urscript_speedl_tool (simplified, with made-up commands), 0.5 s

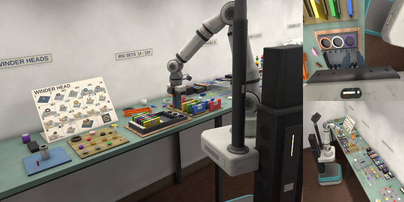R 107 420 1274, -1 100 -1, 56 0 -83, 21. Base. Camera 509, -2 28 96, 100 8 0

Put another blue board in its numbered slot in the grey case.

speedl(in_tool([0.233, 0.005, 0.005, 0.01, 0.01, 0.00]), a=5)
rq_move(207)
set_base([0.000, 0.000, 0.000])
